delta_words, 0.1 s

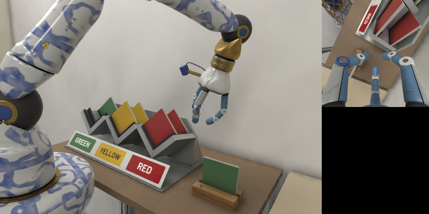R 119 176 649, -27 95 16, 60 4 80, 36, tips 0 -26 146, 22 13 146, -23 13 146. Base. Camera 381, 0 22 97, 100 -2 0

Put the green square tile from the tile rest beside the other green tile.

R right 27 down 21 near 40 tipaway 3 tipleft 1 open 1t500499500i500500500m501500500
